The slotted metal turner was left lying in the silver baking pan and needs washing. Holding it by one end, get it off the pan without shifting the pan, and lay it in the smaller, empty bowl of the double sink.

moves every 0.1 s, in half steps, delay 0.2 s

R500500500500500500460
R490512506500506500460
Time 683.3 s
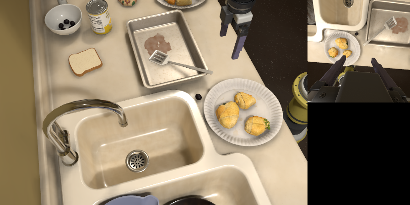C559 R554665394500600500474500597080e627605396

R475532519499516497460
R467546527500526496460
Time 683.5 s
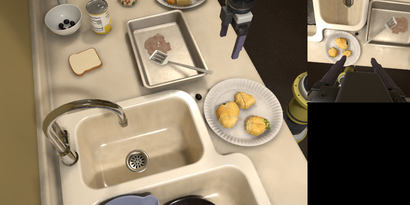C559 R554665394500600500475500597070e627605396

R467548528500532496471
R467544527500534496500
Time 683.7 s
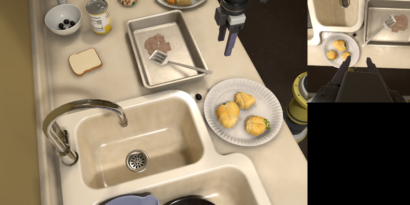C559 R550671397502600500485501599034e621607396

R471542524500536496500
R474542521500536496500
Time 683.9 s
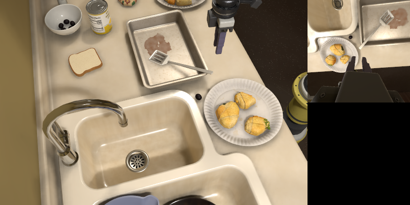C559 R547675400503600499495501600020e619608397

R475544519498534495500
R476546517498534495500
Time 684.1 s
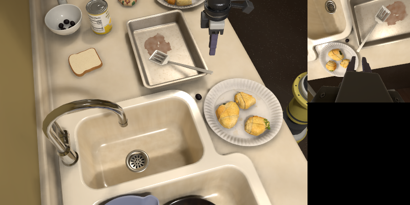C559 R544679402505600499509501600020e614609398

R476546517500536496500
R479550517500534496500
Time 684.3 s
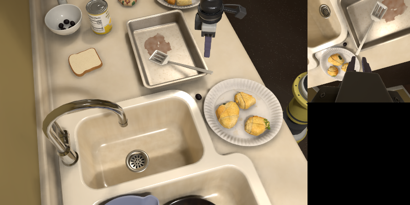C559 R541684404507600497522501598020e610612399

R482556516500532496500
R486556511499530497500
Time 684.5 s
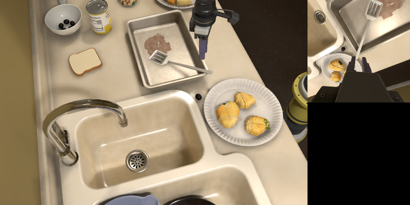C559 R538689406508600496535501594020e606614400

R490552506499524497500
R496538505501514498500
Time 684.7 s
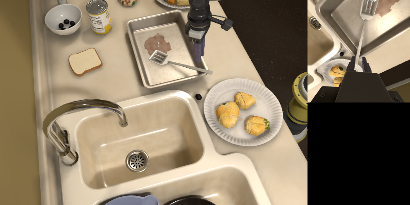C559 R536696408510599495546500589020e602616402

R499516502
hold
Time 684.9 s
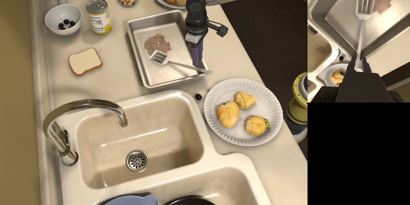C559 R536701408510599493553500585020e599618403

R500500500
hold
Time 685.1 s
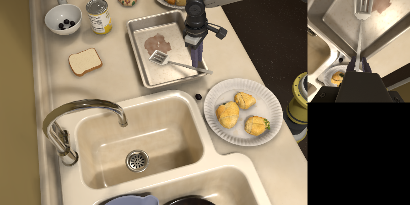C559 R536702408510599494554500584020e598619403

R501512498
R502532496
R502540496
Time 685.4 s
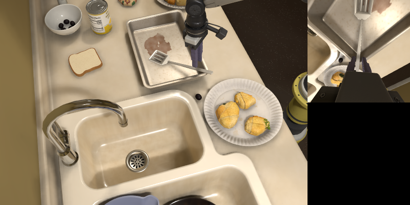C559 R536703408510599494554500584020e598619403

R504534497
R504522497
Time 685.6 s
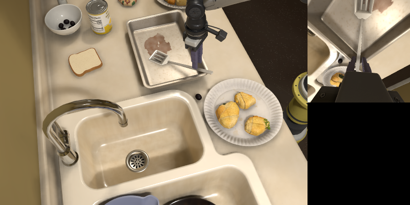C559 R536706408510599494554500584020e598619403

R501514498
hold
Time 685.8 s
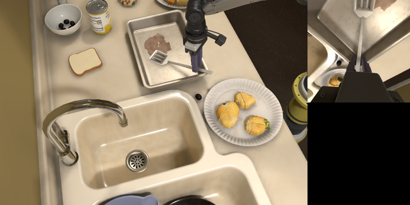C559 R536710408510599494554500584020e597620403

R500502500
R500500500500500500480
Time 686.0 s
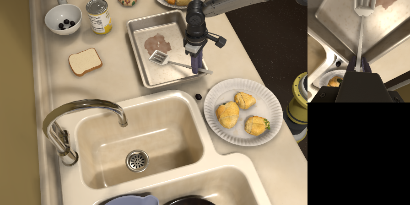C559 R536711407510599494554500584020e597621403

hold
hold
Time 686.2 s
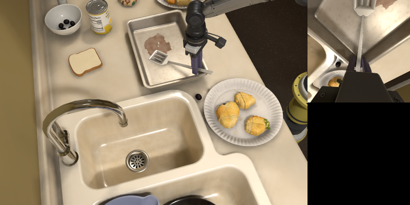C559 R536711407510599494554500584020e597621403

hold
hold
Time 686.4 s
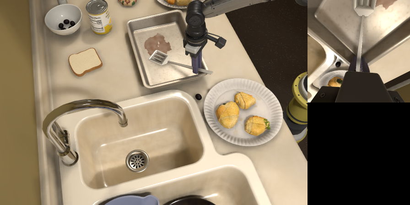C559 R536711407510599494554500584012e597621403

hold
R499486502502500505500
R496472503506500512500
R495462502510500516500
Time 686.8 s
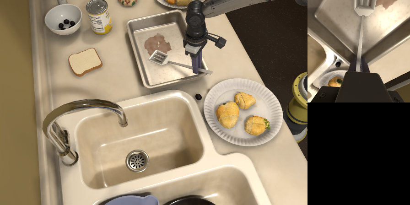C559 R536711407510599494554500584012e597621403

R495458502513500519500
R496458503513500519500
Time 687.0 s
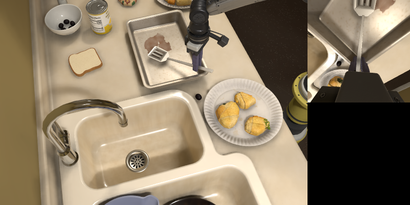C559 R536708408505600497554500584012e599619402

R496462503510502516500
R497476501
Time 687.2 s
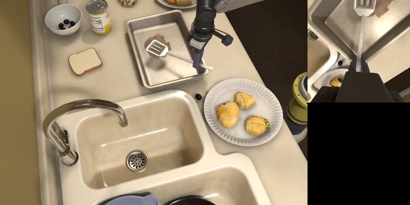C559 R535702408495600503554500584012e607614400

hold
hold
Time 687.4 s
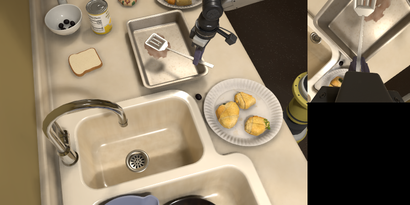C559 R535699408492600505555500584012e608613399

R499500502
R499500502502500501500
hold
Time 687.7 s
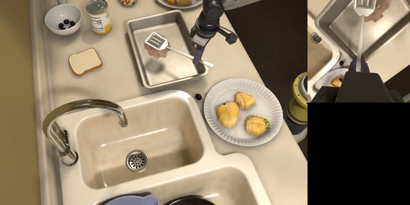C559 R535699408492600505555500584012e609613399

R493500486500496500500
R482500463500492500500
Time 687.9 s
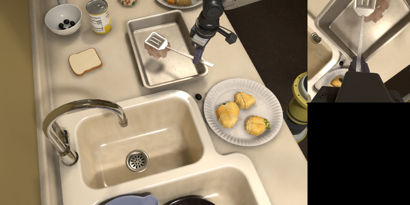C559 R535699408492600505555500584012e609613399

R471500440500486500500
R462500418500478500500
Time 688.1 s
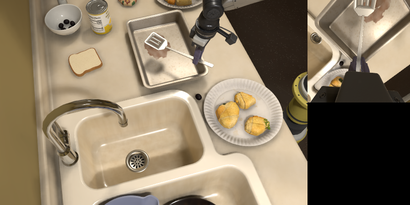C559 R534699407492600505554500584012e608613399

R454498405499472502500
R453500403499466502500
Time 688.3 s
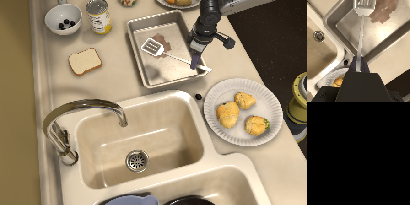C559 R530699399492600505547500588012e604615395

R453502403499464502500
R455504403500464500500
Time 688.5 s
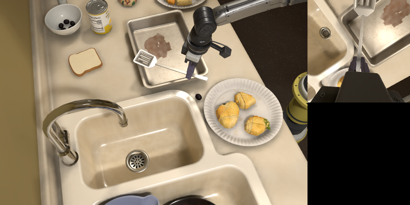C559 R527699390491600504540500592012e602616393

R452508404499464502500
R452520406499462502500
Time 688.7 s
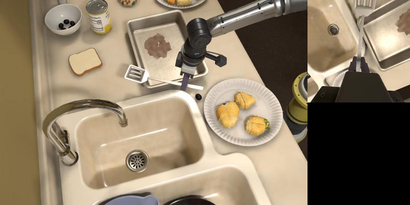C559 R522699380491600503527500596012e598619388

R452534411499464502500
R455550419500468500500
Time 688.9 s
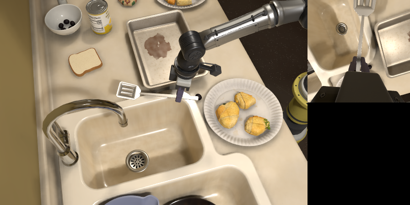C559 R516700369490600502513500599012e592623384

R457566433500474500500
R462582449499480502500
